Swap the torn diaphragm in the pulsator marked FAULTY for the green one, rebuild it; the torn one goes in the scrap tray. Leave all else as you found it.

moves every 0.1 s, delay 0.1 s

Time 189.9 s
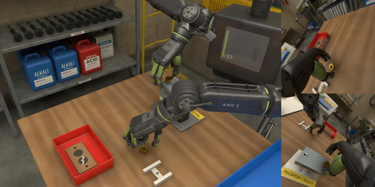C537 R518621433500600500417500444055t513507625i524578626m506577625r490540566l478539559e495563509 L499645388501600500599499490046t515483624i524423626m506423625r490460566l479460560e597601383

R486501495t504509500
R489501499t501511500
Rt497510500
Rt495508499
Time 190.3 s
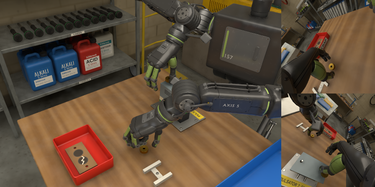C537 R514621431500600500417500444047t521515625i524578626m506577625r490540566l478539559e494564510 L499645388501600500600499490046t515483624i524423626m506423625r490460566l479460560e597601383

Rt494504499
Rt496501499
Rt498497500
Rt499496501
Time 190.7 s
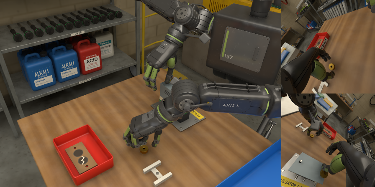C537 R513622431500600500417500445042t516520624i524578626m506577625r490540566l478539559e494564510 L499646388501600500599499490046t515483624i524423626m506423625r490460566l479460560e597601383

R501500501t499495501
Rt499494501
R502500502
Rt498493500
hold
R501500503t498492500
R496500507t498491500
R494501512t497490500
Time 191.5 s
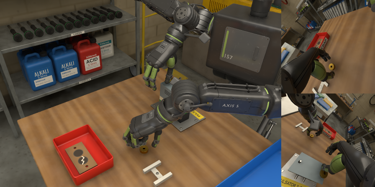C537 R513621432500600499417500445043t519519624i524578626m506577625r490540566l478539559e493565512 L499646388501600500600499490046t515483624i524423626m506423625r490460566l479460560e597601383

R497501516t494490500
R502501517t493488500
R510502515t493486500
R515501510t497486500e503494502
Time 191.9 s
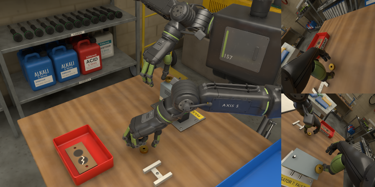C537 R512621438500600500417500445047t511516624i524578626m506577625r490540566l478539559e492566517 L499645388501600500599499490046t515483624i524423626m506423625r490460566l479460560e597601383

R517501502t500491500
R515501496t503503501
R511500491t504507501
R507500488t503508501
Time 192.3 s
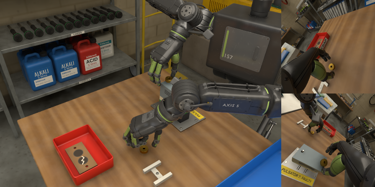C537 R518622437500600500417500444051t513511625i524578626m506577625r490540566l478539559e494563513 L499645388501600500599499490046t515483624i524423626m506423625r490460566l479460560e597601383

R501500487t502505500
R495501487t501505500
R489501491t501506499
R485500496t500508499
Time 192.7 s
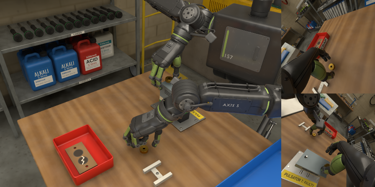C537 R517622432500600500417500444051t517511625i524578626m506577625r490540566l478539559e494563509 L499645388501600500600499490046t515483624i524423626m506423625r490460566l479460560e597601383

R485500503t498509499
R487501509
R491502515t493504500
R498501517t493500500
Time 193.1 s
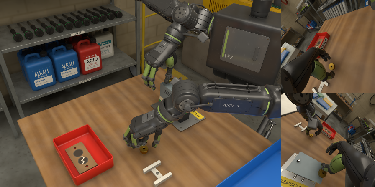C537 R512622434500600499417500445039t518523624i524578626m506577625r490540566l478539559e493565514 L499646388501600500600499490046t515483624i524423626m506423625r490460566l479460560e597601383

R505501516t493496500
R511501512t495493500
R515501507t498492501e504493499
R516501500500498500500t501491501
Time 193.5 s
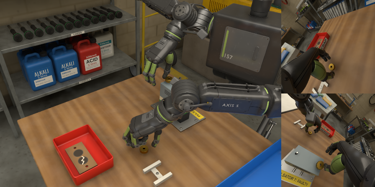C537 R515622439500600499417500445040t510522623i524578626m506577625r490540566l478539559e493565516 L499646388501600500599499490046t515483624i524423626m506423625r490460566l479460560e597601383

R516500492500493500500t503492501
R513500486500489500500t506494501
R507500483500487500500t508497501
R500500483500487500500t506501500
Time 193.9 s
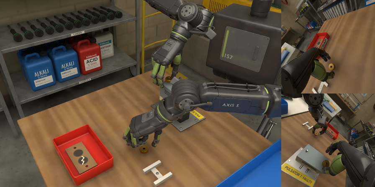C537 R520622434500600500426500433052t513510625i524578626m506577625r490540566l478539559e493564513 L499645388501600500599499490046t515483624i524423626m506423625r490460566l479460560e597601383

R494500486499487500500t504504500
R490501491499487500500t501505500
R488501498500487500500t499507500
R489501504500487501500t496506499
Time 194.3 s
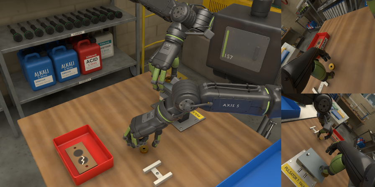C537 R517622429501600500440500420049t524513625i524578626m506577625r490540566l478539559e491569515 L499645388501600500600499490046t515483624i524423626m506423625r490460566l479460560e597601383

R492501510500487501500t492505499
R497501515500487500500t489501500
R504502517500486500500t487496500
R510503515500486500500t486490501
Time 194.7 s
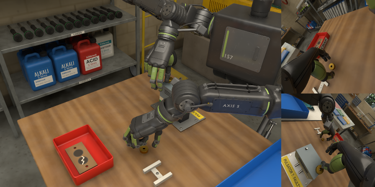C537 R515621433500600499457499410031t521532622i524578626m506577625r490540566l478539559e489573524 L499646388501600500600499490046t515483624i524423626m506423625r490460566l479460560e597601383

R516503511501486500500t486482502e500502510
R518502510501488500500t488474503
R517502511501493500500t491467504
R514500512501496500500t496460505
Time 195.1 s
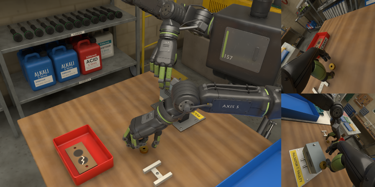C537 R520622434500600498471498404020t508542618i524578626m506577625r490540566l478539559e489574526 L499646387501600500600499490046t515483624i524423626m506423625r490460566l479460560e597601383

R511495513501494500500t499454505
R508490513501491499500t502448504
R506489513502488499500t508450501
R499487506500487500500t510494501
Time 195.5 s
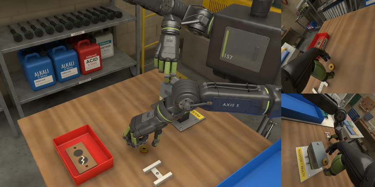C537 R523618439500600499484499401067t506495622i524578626m506577625r490540566l478539559e489575530 L499645388501600500599499490046t515483624i524423626m506423625r490460566l479460560e597601383

R498489503500489500500t509518502
R500493502500492500500t506524503
Rt502516500
R501499501
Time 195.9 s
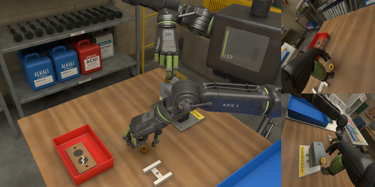C537 R522614439500600499497499400049t515514625i524578626m506577625r490540566l478539559e489576532 L499645388501600500599499490046t515483624i524423626m506423625r490460566l479460560e597601383

hold
Rt500501500
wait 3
R501509500t500505500i500494500m500495500
R501517500
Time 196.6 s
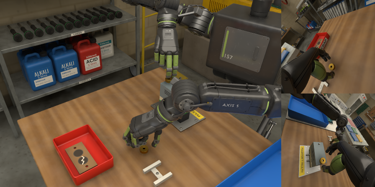C537 R522615439500600499496499400044t515517624i524577626m506576625r490540566l478539559e488577532 L499645388501600500599499490046t515483624i524423626m506423625r490460566l479460560e597601383

R501519501i500494500m500495500
R501516501t500504500i500494500m500495500
R501510500t500504500i500494500m500495500
Rt500504500i500494500m500495500
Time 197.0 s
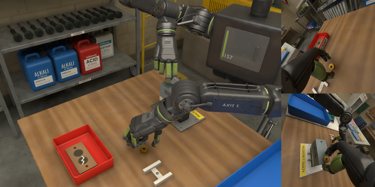C537 R522622439500600499497499400031t515523624i524568626m506569625r490540566l478539559e488580532 L499645388501600500599499490046t515483624i524423626m506423625r490460566l479460560e597601383

R501501500501500500500t500504500i500494500m500495500
Rt500505500i500494500m500495500
Rt500505500i500494500m500495500
Rt500505500i500493500m500495500
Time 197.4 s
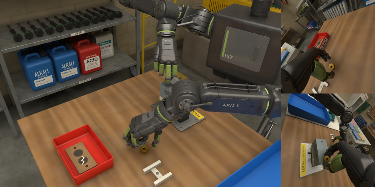C537 R522622439501600500497500400020t515527625i524562626m506564626r490540566l478539559e487579532 L499645388501600500600499490046t515483624i524423626m506423625r490460566l479460560e597601383

Rt500501499i499497499m500499499
R501500501t501511497i498494498m500495498r500500499l501500499
Rt502521493i498490495m500491495r500500497l501500497
Rt503527490i497486494m499487494
Rr500500497
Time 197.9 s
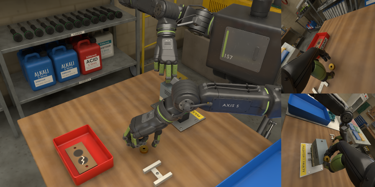C537 R522622439501600500497500400016t516530624i524560625m506562625r490540563l479539557e487579532 L499646388501600500600499490046t515483624i524423626m506423625r490460566l479460560e597601383

Ri497485495r500500497l501500498
Rt502525491l501500498
R500499500500501500500r500500497l500500498e502495501
R500500500500508500500r500501497l500500498
R501500500500518500500
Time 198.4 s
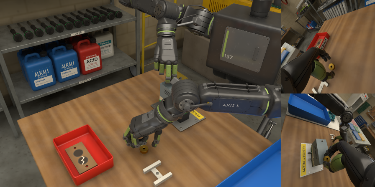C537 R522622439501600500495500400016t515530624i524560626m506562625r490540560l479540555e488578531 L499646388501600500599499490046t515483624i524423626m506423625r490460566l479460560e597602383

R501500501500530500500r500501498l500501498
R500500501500539500500
R500500501501543500500t507525491m500485494r500501498l500501498e511470468
R500500501501545500500
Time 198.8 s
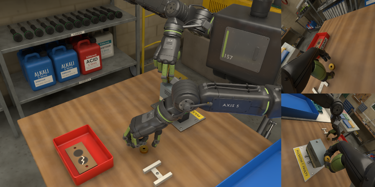C537 R522622439501600499450500414014t509531623i524558625m506563625r490541558l478540552e491569522 L499645388501600500600499490046t515483624i524423626m506423625r490460566l479460560e597601383

R500500501501545500500t512524491i497488495m500484493r499501499l500501499
R500500502501543500500e521474460
R500500503501535500500t516524492r499502499
R501500503501525500500
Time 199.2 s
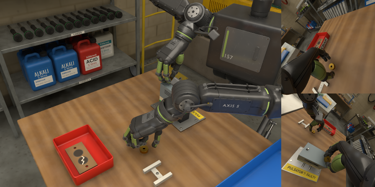C537 R522622439501600499408500460013t506532623i524557625m507564626r490542556l478541551e498558507 L499646388501600500599499490046t515483624i524423626m506423625r490460566l479460560e597602383

R501500503501514500500t518525491m498483492
hold
Rt520525491m498482492
hold
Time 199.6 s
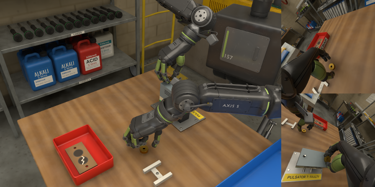C537 R522622438500600499403500476013t507532623i525557625m506564626r489543556l478542551e500557503 L499646388501600500600499490046t515483624i524423626m506423625r490460566l479460560e597601383

hold
Rt510513497i498494498m500491497 L501505501t500495500i500505500m500505500
R500499503t498500500i500499500m501500500 L501509501
Rt498498500i500502500m500502500 L501511501i500506500m500505500
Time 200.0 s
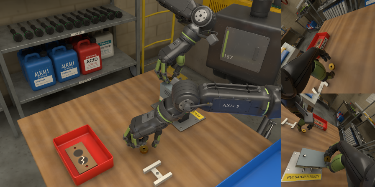C537 R522622439500600499403500476015t508531623i525558625m505564626r489543556l478542551e500557503 L499647388501600500599499490041t515482624i524425626m506425625r490460566l479460560e598602383

Rt499496500i500504500m500504500 L501511501t500496500i500506500m500505500
Rt503490500i499514499m500510499r500499502l500499501 Lt500496500i500506500m500505500
R501500503t505479500i500524499m500521499r501497503l500500503 L500502501i500506500m500505500
R501499502t506477500i498532498m501521499r500499505l500499503 Lt500496500i500506500m500505500
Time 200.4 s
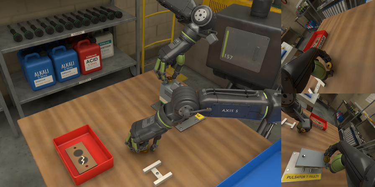C537 R522622439500600499403500477030t508524624i525567625m506572626r490542557l478541552e500557504 L499650388501600500599499490030t515477624i524432626m506431625r490460566l479460560e598604383

R501497500t505483501i499520500m501514500r500499504l501498506 Lt500496500i500506500m500505500
R501491500i499507500r500501505 Lt500496500i500506500m500505500
R500484500m500501500r500499505l500500503 Lt500496500i500506500m500505500
R494474499500498500500t501500500r500499504l501500502 Lt499500500i500506500m500501500
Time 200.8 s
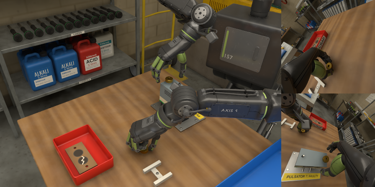C537 R522618439500600500403500476071t514504625i524591625m507590625r490541563l478539558e500556505 L499650388501600500599499490020t515473625i524439626m506437625r490460566l479460560e597604383

R485468497500495500500r500500502 Lt500496499i500502499m500501499
R471471493500492500500r500500501l501500501 Lt501488497i499504498m500504498r500499498l500500498
R459480489500490500500l500500501e491509519 Lt503482495i499505497m500507497r500500497
R452488487500490501500 Lt502487497m500505498r500500497l501500497
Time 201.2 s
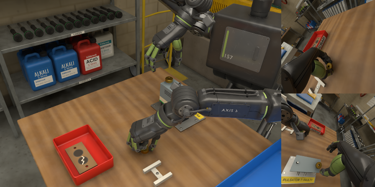C537 R512606437501600500405501468070t515504624i524590625m506590625r490540566l479539559e498557513 L499650388501600500599499490018t515472624i524441626m506437625r490460565l479460559e598604383

R451493487500489501500 Lt502488497i499507498m500507498r500500497
R451498487500489501500 Lr500500497l501499498
R452501487499490501500 Lt502487497r500500497l501500498
R457503489499491501500 Lr500500497l500500498
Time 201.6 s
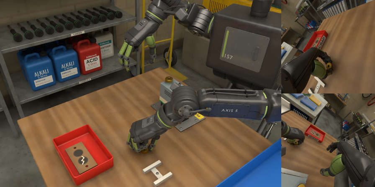C537 R491603431501600501412501453070t515504624i524590625m506590625r490540566l478539560e493565517 L499650388501600500600499490017t515471624i524441626m507438625r490460561l479460556e598604383

R465504491499492501500 L501499500m499507497l500500498
R476503493500494501500 L502492501t502486496r500499497l500500498
R485502496500497501500 L503482502500499501500t502485496l500499498
R494501498499498501500 L506472506500493501500i498507497l500499498e508478496
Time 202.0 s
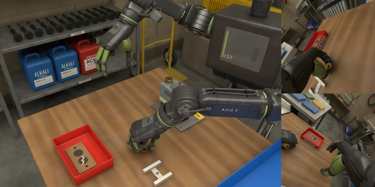C537 R476605427501600501417501444070t515504624i524590625m506590625r490540566l478539560e491569517 L499648388501600500600499490016t515471624i524441626m506438625r490460558l479460553e598602382

L511467511500487500500i498508497r500499499
L516465515500483500500t502484495m500508497r500499499l500499499
L519467518500481500500t502483494l500499499
L521470521500481500500r499499499
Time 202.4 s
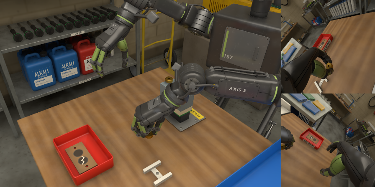C537 R475605427500600500418500443070t515504624i524590625m506590625r490540566l478539560e491569517 L504634393500600500599500511016t515471624i524442625m506438625r490459557l478458552e604589380

L522472523500481499500t501483495i498509497r499499499
L524475524500481499500m500509496r500498499
L525477525501481500500e507471507
Re502496500 L526478526501481500500
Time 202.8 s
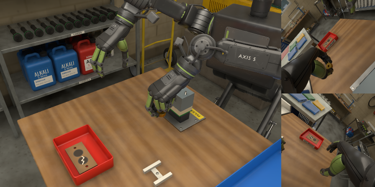C537 R475605427500600500418500443070t515504624i524590625m506590625r490540566l478539560e491569517 L514622403501600499592500539016t515471624i524442625m506438625r490457556l478458551e608577382

L526480527500481499500
L527483528500482499500
L527487529501482499500
L525494526501485499500
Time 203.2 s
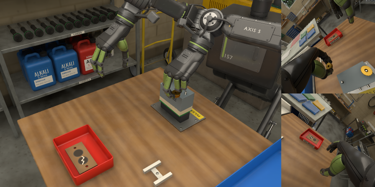C537 R475605427500600500418500443070t515504624i524590625m506590625r490540566l478539560e491568517 L526614414500600499578500563016t515471624i524442625m506438625r490457556l478458551e609566386

L522503523501489499500
L514510515501494500500
L506512506500498500500
L502509501
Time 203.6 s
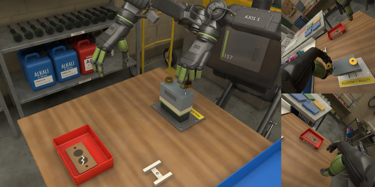C537 R476605427500600500418500443070t515504624i524590625m506590625r490540566l478539560e491568517 L534616422500600500568500573016t515471624i524442625m506438625r490457556l478458551e607565388

hold
hold
Lt503483495i499508497
hold
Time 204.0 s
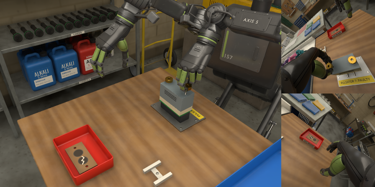C537 R475605427500600500418500443070t515504624i524590625m506590625r490540566l478539560e491568517 L534617422501600500568500573016t515471624i524442625m506438625r490457556l478458551e607565388

hold
hold
L499501500
L498501500
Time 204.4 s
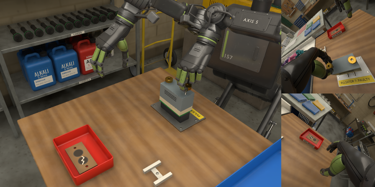C537 R476605427500600500418500443070t515504624i524590625m506590625r490540566l478539560e491568517 L533617422501600500568500573016t515471624i525442625m506438625r490457556l478458551e607565388

L499502500
L500503500e499498502
L501505501
L501505501
